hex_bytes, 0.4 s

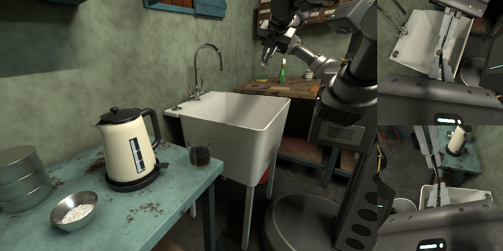R 322 64 797, -61 61 -51, -79 -42 44, 5. L 300 46 740, 6 70 71, 82 37 -43, 8. Camera 651, -3 40 92, 100 8 0

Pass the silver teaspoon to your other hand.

7FE7FE8048068027FAC60800800800800800800F4B
